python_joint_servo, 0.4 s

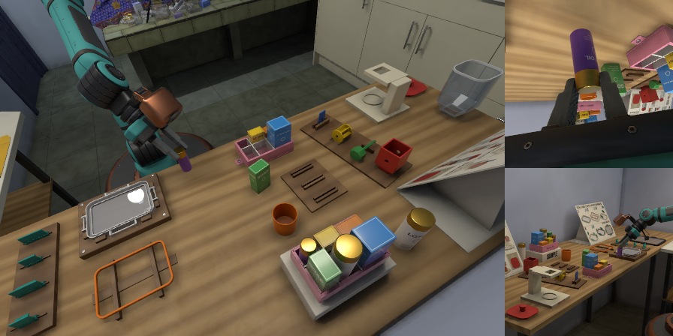R joints -4 -27 133 33 43 -52, 486 115 917, 52 41 -75, -62 79 0, 27. Camera 1004 114 1361, -61 24 -76, 46 88 -10
arm.servo_j([-0.078, -0.476, 2.320, 0.573, 0.743, -0.903])
arm.gripper.move(0.027)

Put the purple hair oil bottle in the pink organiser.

arm.servo_j([-0.203, -0.428, 2.267, 0.712, 0.804, -1.074])
arm.gripper.move(0.001)
